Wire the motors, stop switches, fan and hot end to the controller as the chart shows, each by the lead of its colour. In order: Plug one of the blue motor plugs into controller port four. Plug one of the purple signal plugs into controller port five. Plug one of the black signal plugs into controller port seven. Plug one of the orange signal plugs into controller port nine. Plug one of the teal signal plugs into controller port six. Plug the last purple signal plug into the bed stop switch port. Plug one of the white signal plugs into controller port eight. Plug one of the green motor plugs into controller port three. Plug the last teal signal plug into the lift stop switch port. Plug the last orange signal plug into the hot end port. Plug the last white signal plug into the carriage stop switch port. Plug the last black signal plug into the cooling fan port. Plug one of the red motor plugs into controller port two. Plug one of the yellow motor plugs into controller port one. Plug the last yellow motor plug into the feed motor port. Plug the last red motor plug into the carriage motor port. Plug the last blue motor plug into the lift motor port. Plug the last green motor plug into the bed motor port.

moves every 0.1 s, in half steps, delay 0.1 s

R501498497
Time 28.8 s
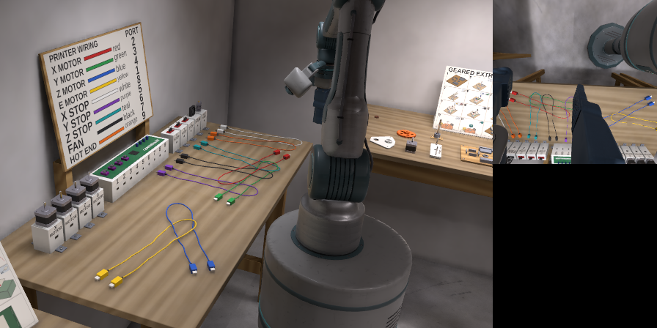C525 R565643618500600499444499417090e562532536

E490498
E465494
E431488
E400482
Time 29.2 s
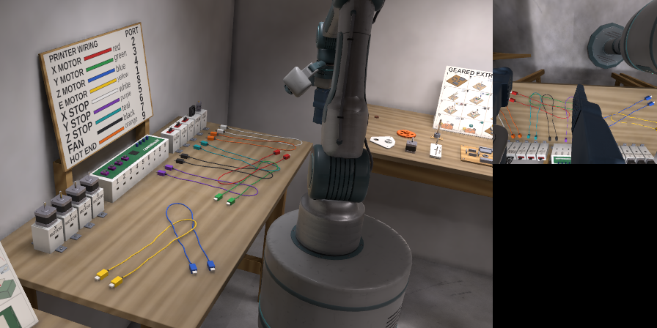C525 R565643618500600499444499417090e562532536

E382478
E383478
E402482
E435488
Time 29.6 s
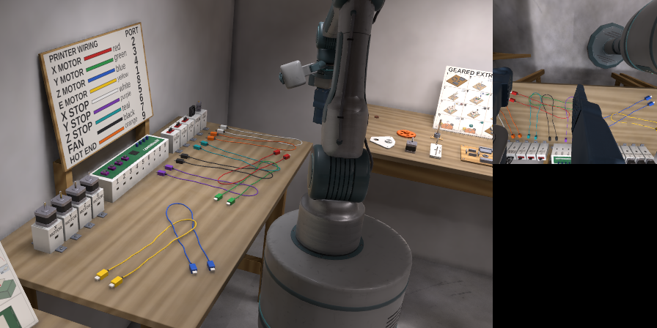C525 R565643618500600499444499417090e562532536

hold
hold
hold
hold
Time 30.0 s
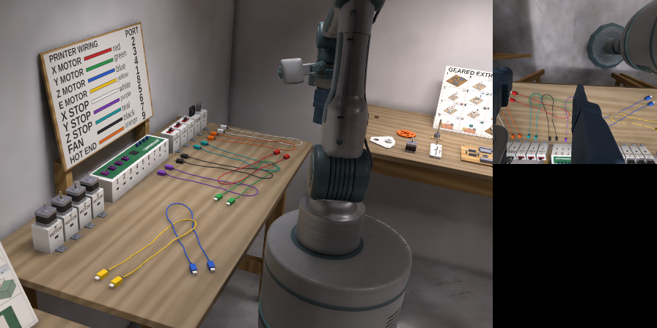C525 R565643618500600499444499417090e562532536

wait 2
E501501
E511505
E534515
E565528
E597542
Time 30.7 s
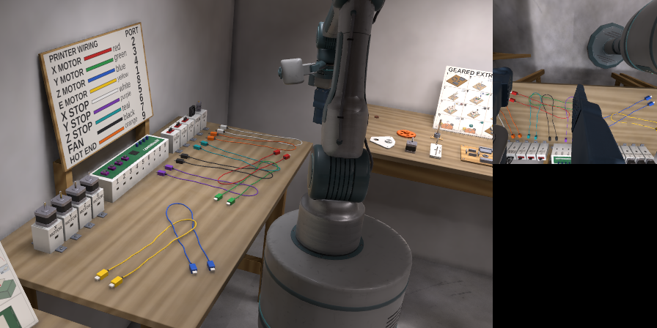C525 R565643618500600499444499417090e562532536

E624553
E643562
E652566
E651565
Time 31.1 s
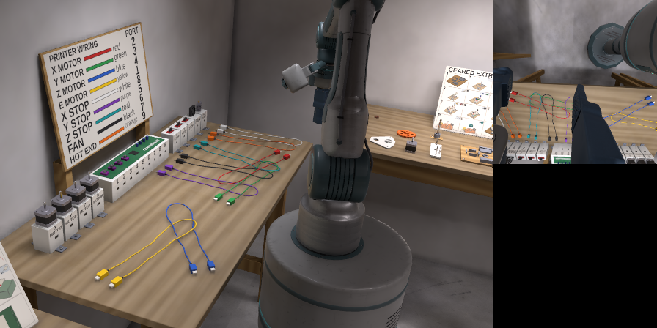C525 R565643618500600499444499417090e562532536

E639560
E618551
E589538
E554523
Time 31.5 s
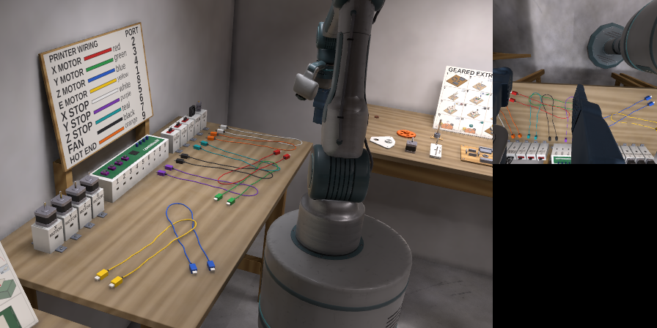C525 R565643618500600499444499417090e562532536

hold
hold
hold
hold
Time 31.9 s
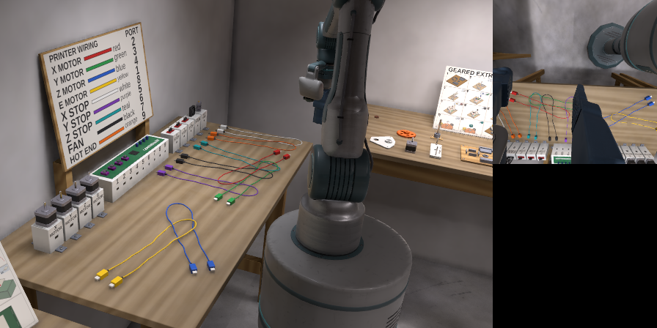C525 R565643618500600499444499417090e562532536

hold
hold
R477486501500484500500
R452478508500470500495
R441474510502464499500
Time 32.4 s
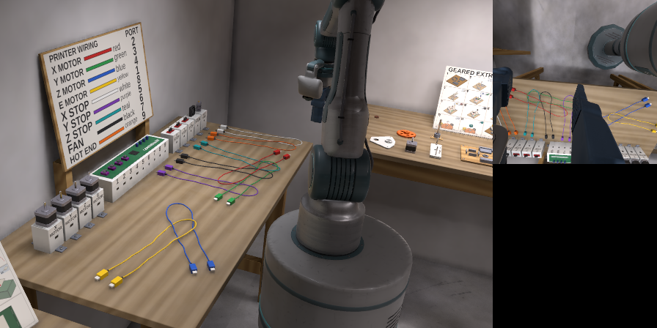C525 R561641619500600499451499413090e561532536

R442474510500464500493
R443474509500464500500
R445474511501464502500
R444474509501464502500
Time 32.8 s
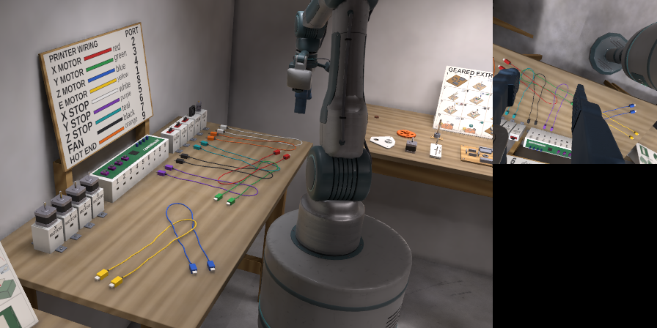C525 R548636622501600499477499403083e558532536

R445474509500464502495
R443474509500464500500
R442476509500464500500
R444476509502464500500
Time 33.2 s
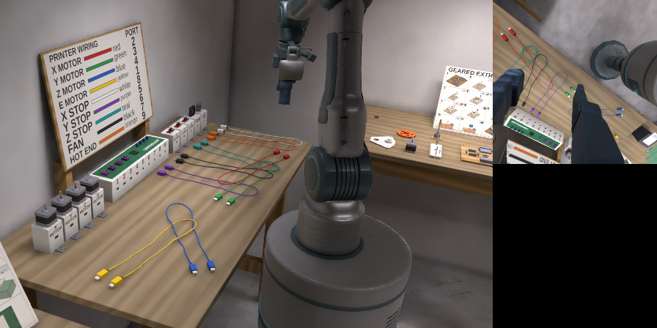C525 R536631625501600499504499400078e555532538

R445474510502464502496
R444472510500464502500
R444474510500464500500
R443476510500464500500
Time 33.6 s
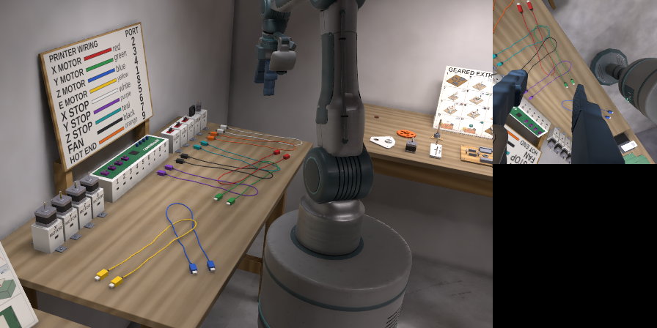C525 R523626627501600499532499405074e552533540

R443474509500464500495
R443474509501464503500
R443474508501464503500
R445474508500464500500
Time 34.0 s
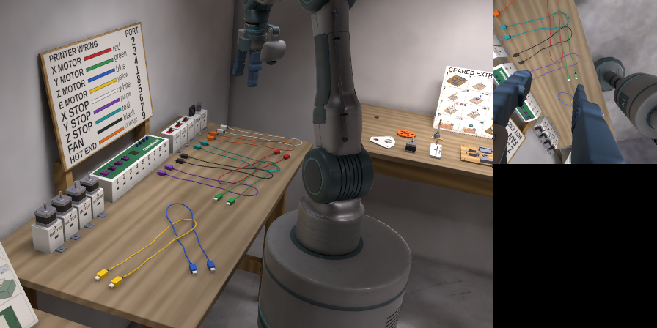C525 R511621630500600500557500418069e547535544

R443474510500464500496
R444476510502464501500
R445476510501464501497
R444474509501464501500
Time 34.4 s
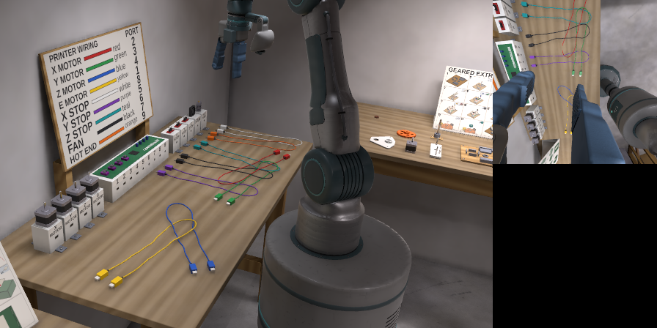C525 R498616633500600500577500436062e542538548

R443474508500464500500
R443474509500464500500
R447476507501466502500
R469484504501480502500
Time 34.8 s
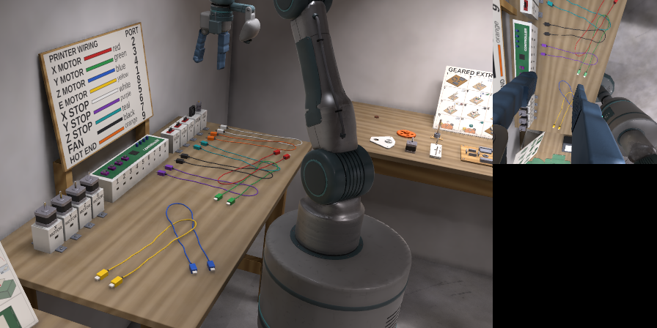C525 R486611636500600500592499460062e535541553

R490494497500494500497
R503496497501500502497
R503496497501500502497
hold
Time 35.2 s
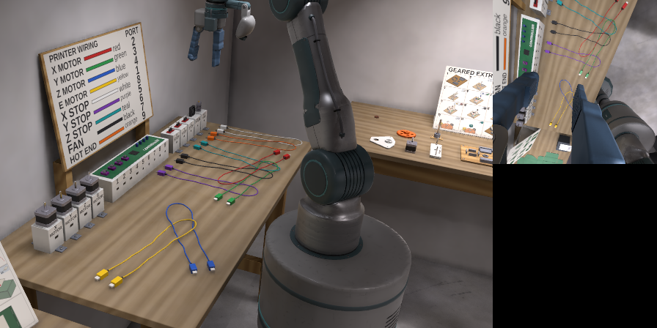C525 R483610636500600500594500465059e533543555

R499498496
hold
hold
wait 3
R502494495
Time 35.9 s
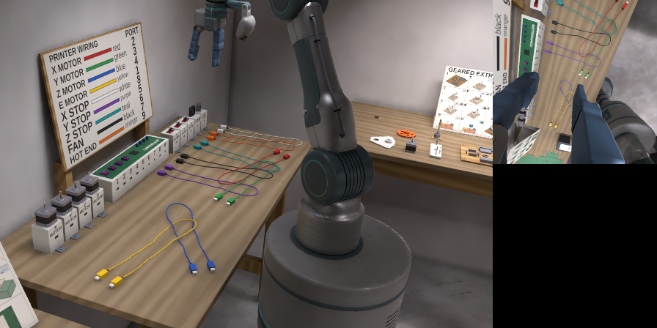C525 R483610636500600500594500466059e533543555

R502494493
hold
hold
hold
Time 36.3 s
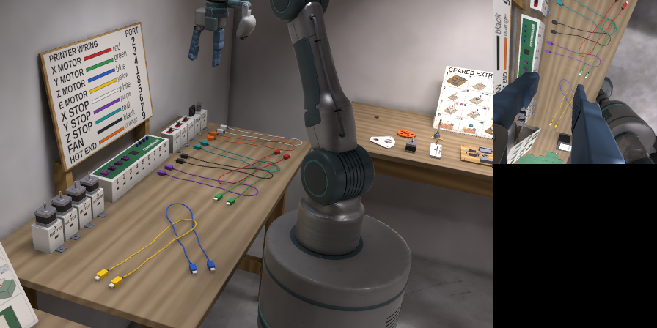C525 R483609636500600500594500466059e534542555

R489508459499498498500
R478520423499496498500
R472522404501496497500
R473522406499496498497
